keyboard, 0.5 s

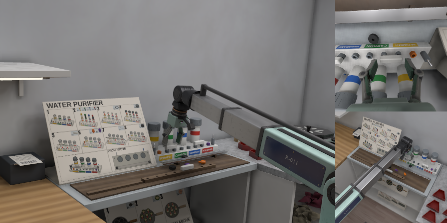R 42 420 1647, -16 97 20, -77 0 -64, 69. Base. Camera 495, 1 17 99, 100 -6 0

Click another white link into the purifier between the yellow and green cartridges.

> f17
